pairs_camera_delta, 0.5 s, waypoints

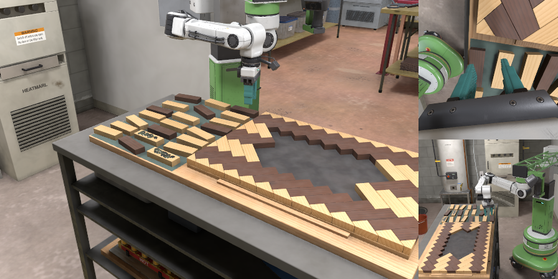R 148 -148 1423, 2 89 45, -34 43 -84, 46. Base. Camera 618, -2 -89 -45

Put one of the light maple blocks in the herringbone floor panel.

position x=-54 y=+23 z=+3 rotation rx=+0.5 ry=+17.2 rz=+9.0 | base forward=+0 left=+0 turn_left=+0.0
